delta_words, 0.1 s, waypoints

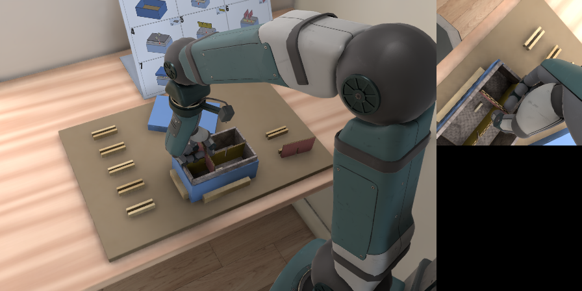R 16 685 560, 53 80 28, -71 60 -37, 0, tips 22 38 122, 19 52 108, 6 43 75. Base. Camera 777, 5 76 65, 100 -6 0

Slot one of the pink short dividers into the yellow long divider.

R away 1 tipaway 0 open 4t500491501i500501500m500500500 B500500501
